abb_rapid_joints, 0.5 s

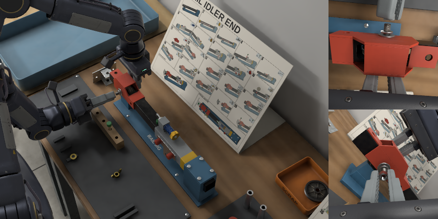R joints -74 77 -22 109 -109 70 -68, 470 86 72, 99 -9 -5, 0 -50 87, 13. L joints -18 48 -3 75 -19 63 26, 555 84 78, 0 0 -100, 0 100 0, 13. Torso joints 506. Base. Camera 54 -800 1206, 36 52 -78, 82 -57 0
T_ROB_R: MoveAbsJ [-73.6,77.2,-21.7,109.1,-108.7,70.5,-68.5], vmax, fine, tool0;
T_ROB_R: g_MoveTo 13.5;
T_ROB_L: MoveAbsJ [-18.0,48.2,-2.8,75.1,-19.3,63.4,25.9], vmax, fine, tool0;
T_ROB_L: g_MoveTo 13.1;
Set_torso [505.7];
Set_base [0.0,0.0,0.0];

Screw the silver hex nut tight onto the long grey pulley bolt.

T_ROB_R: MoveAbsJ [-72.9,77.2,-22.3,108.3,-109.4,69.8,-68.9], vmax, fine, tool0;
T_ROB_R: g_MoveTo 0.0;
T_ROB_L: MoveAbsJ [-18.0,48.2,-2.8,75.2,-19.3,63.5,25.9], vmax, fine, tool0;
T_ROB_L: g_MoveTo 0.0;
Set_base [0.0,-0.1,0.0];
